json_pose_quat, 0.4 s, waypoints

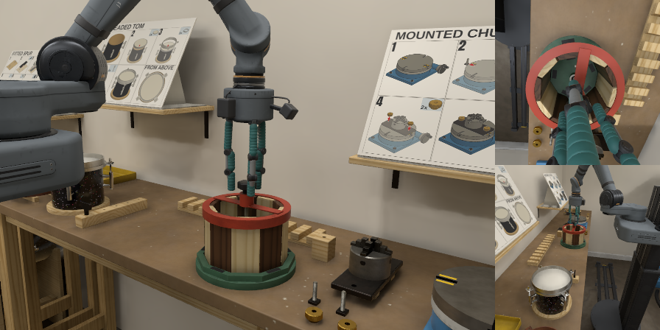R 437 -200 180, -1 0 -100, 62 78 0, 50. Base. Camera -251 -705 414, 79 58 -22, 59 -81 1
{"arm": {"position": [0.437, -0.200, 0.180], "rotation": [0.005, -0.331, -0.944, 0.000], "gripper": 0.050}, "base": [0.000, 0.000, 0.000]}

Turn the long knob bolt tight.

{"arm": {"position": [0.437, -0.200, 0.205], "gripper": 0.080}}
